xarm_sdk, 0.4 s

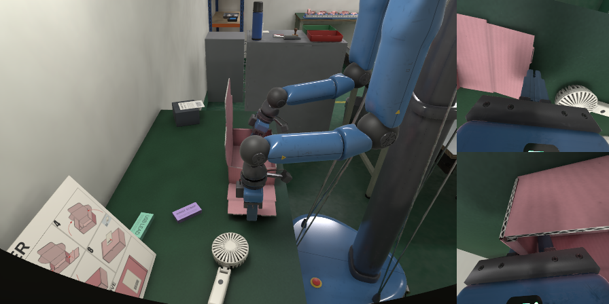R 437 -69 23, 43 -1 -90, -16 98 -9, 22. L 347 341 34, -1 0 -100, -20 98 0, 3. Base. Camera 258 918 648, 22 -80 -56, -97 -26 -1
right.set_servo_cartesian([437.1, -69.2, 23.1, -174.5, 24.8, -168.3])
right.set_gripper_position(197)
left.set_servo_cartesian([347.1, 341.2, 34.4, -180.0, -0.3, -168.6])
left.set_gripper_position(27)
base.move(0.0, 0.0, 0.0)

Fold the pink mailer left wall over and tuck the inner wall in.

right.set_servo_cartesian([438.6, -68.7, 14.8, -173.9, 25.7, -168.7])
left.set_servo_cartesian([353.0, 315.6, 66.4, -175.4, -0.1, -168.5])
left.set_gripper_position(65)
